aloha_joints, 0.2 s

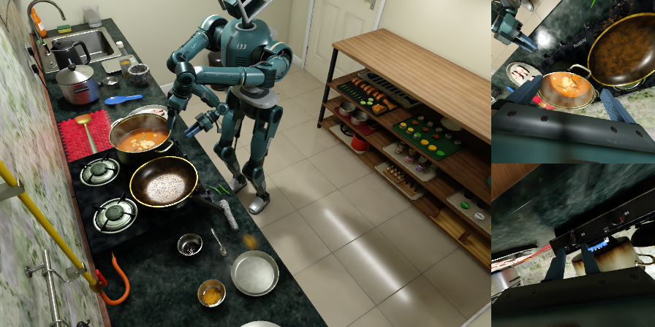R joints 88 -14 -130 96 -144 101 -23, 459 26 942, 88 -25 -40, 36 91 23, 30. L joints 113 30 -98 58 -64 88 146, 601 187 1217, 13 -28 -95, 90 44 -1, 110. Torso joints 464. Base. Camera 1127 1065 1992, -50 -48 -72, -70 72 0
[1.964, 0.523, -1.718, 1.011, -1.119, 1.539, 2.544, 1.00, 1.539, -0.236, -2.277, 1.679, -2.519, 1.763, -0.409, 0.27, 0.464, 0.000, 0.000, 0.000]

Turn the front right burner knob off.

[1.963, 0.522, -1.718, 1.009, -1.120, 1.539, 2.543, 1.00, 1.535, -0.223, -2.295, 1.644, -2.534, 1.719, -0.421, 0.27, 0.464, 0.000, 0.000, 0.000]
